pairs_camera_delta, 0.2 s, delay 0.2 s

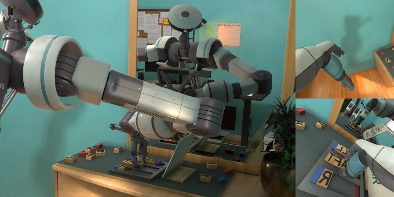R -42 298 1729, -3 98 18, 46 -15 88, 22, tips 21 29 153, 22 88 154, 9 55 79. L -601 -184 1879, -3 98 17, -25 16 -95, 119, tips 22 14 152, 30 -130 154, 6 -130 154. Camera 649, 3 -98 -17

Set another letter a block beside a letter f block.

R: position x=+0 y=+1 z=+0 rotation rx=-0.1 ry=+0.0 rz=+0.0 grip=-1 thumb thumb_x=+0 thumb_y=-1 thumb_z=+0 index index_x=+0 index_y=+0 index_z=+0 middle middle_x=+0 middle_y=+0 middle_z=+0 | L: position x=+0 y=+0 z=+0
